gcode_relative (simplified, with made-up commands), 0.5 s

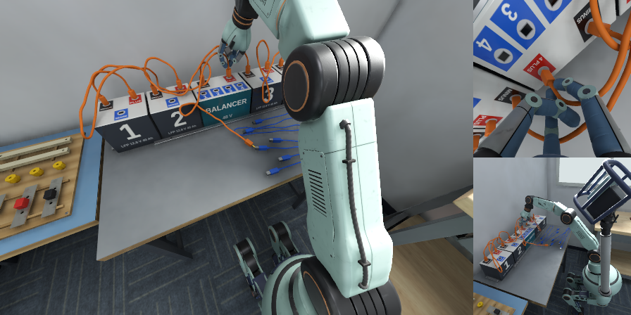R 678 -53 176, 40 13 -90, 86 29 43, 17, tips 0 28 102, 10 5 148, -9 4 147. Base. Camera 87 180 448, 54 -24 -81, -41 -91 0

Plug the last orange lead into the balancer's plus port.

G91 G1 X-0.2 Y0.1 Z-13.2 A0.0 B0.0 C0.0 S2.7
M100 (middle) 1.1 0.1 -1.5
